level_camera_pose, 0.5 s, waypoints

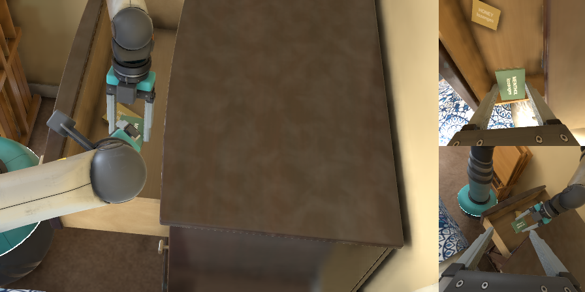R -120 742 480, -22 74 64, 67 -36 65, 80. L -96 913 631, -4 97 -26, 99 -1 -17, 57. Camera 1112, 7 83 55, 100 -9 0
R470685370478574564567464565080 L476728408496597474599499483057

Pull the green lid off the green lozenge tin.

R469697376492538592593470521080 L476705412494596474597500476047
